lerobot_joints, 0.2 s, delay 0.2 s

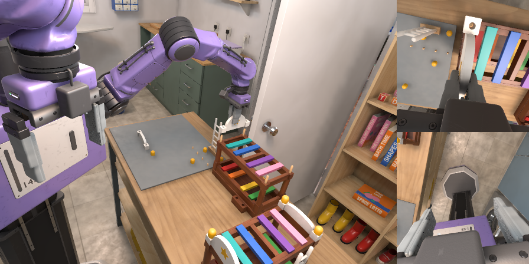R joints 153 31 75 97 97 130 -162, 348 -90 544, 0 0 -100, 0 -100 0, 94. L joints 139 11 -62 92 56 -73 6, 359 621 279, 0 0 -100, 87 -49 0, 15. Torso joints 805. Base. Camera 644 -273 793, -37 76 -54, 87 49 10
{"right_j1.pos": 152.7, "right_j2.pos": 31.3, "right_j3.pos": 75.1, "right_j4.pos": 96.8, "right_j5.pos": 97.4, "right_j6.pos": 130.3, "right_j7.pos": -162.1, "right_grip.pos": 100, "left_j1.pos": 138.9, "left_j2.pos": 11.0, "left_j3.pos": -61.6, "left_j4.pos": 92.1, "left_j5.pos": 55.5, "left_j6.pos": -73.1, "left_j7.pos": 5.9, "left_grip.pos": 16, "t1.pos": 805.5, "forward.pos": 0.0, "left.pos": 0.0, "turn_left.pos": 0.0}

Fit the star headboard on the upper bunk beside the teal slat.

{"right_j1.pos": 152.6, "right_j2.pos": 31.3, "right_j3.pos": 75.0, "right_j4.pos": 96.8, "right_j5.pos": 97.4, "right_j6.pos": 130.3, "right_j7.pos": -162.1, "right_grip.pos": 100, "left_j1.pos": 137.9, "left_j2.pos": 12.6, "left_j3.pos": -60.6, "left_j4.pos": 91.8, "left_j5.pos": 55.7, "left_j6.pos": -71.7, "left_j7.pos": 5.1, "left_grip.pos": 8, "t1.pos": 805.5, "forward.pos": -0.1, "left.pos": 0.0, "turn_left.pos": 0.0}
